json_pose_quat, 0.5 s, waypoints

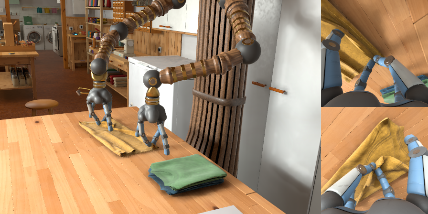R 737 67 894, 0 0 -100, -100 -5 0, 0, tips 0 -7 181, 116 0 177, 0 12 180, -116 0 177. L 636 408 887, 0 0 -100, -100 -5 0, 0, tips 0 9 180, 116 0 177, 0 -10 179, -116 0 177. Base. Camera 1319 1535 1440, -52 -81 -28, -85 53 3
{"right": {"position": [0.737, 0.067, 0.894], "rotation": [0.001, 0.724, -0.690, 0.002], "gripper": 0.000, "thumb": [0.000, -0.007, 0.181], "index": [0.116, 0.000, 0.177], "middle": [0.000, 0.012, 0.180], "ring": [-0.116, 0.000, 0.177]}, "left": {"position": [0.636, 0.408, 0.887], "rotation": [0.002, 0.725, -0.689, -0.001], "gripper": 0.000, "thumb": [0.000, 0.009, 0.180], "index": [0.116, 0.000, 0.177], "middle": [0.000, -0.010, 0.179], "ring": [-0.116, 0.000, 0.177]}, "base": [0.000, 0.000, 0.000]}

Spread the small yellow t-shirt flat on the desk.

{"right": {"gripper": 0.048, "thumb": [0.000, -0.034, 0.179], "index": [0.145, 0.000, 0.158], "middle": [0.000, 0.034, 0.178], "ring": [-0.145, 0.000, 0.158]}, "left": {"gripper": 0.048, "thumb": [0.000, 0.034, 0.179], "index": [0.146, 0.000, 0.158], "middle": [0.000, -0.035, 0.178], "ring": [-0.145, 0.000, 0.159]}}
